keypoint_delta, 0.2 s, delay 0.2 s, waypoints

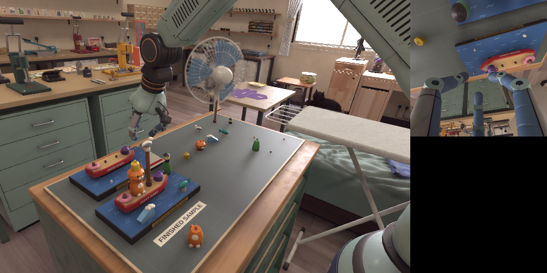R -168 301 630, -29 93 22, -95 -24 -21, 43, tips 0 -30 147, 25 14 147, -26 15 147. Base. Camera 433, 3 44 90, 100 -6 0

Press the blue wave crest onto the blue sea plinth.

R588515562484476559509509488t500500500i500500500m500500500 B500499500
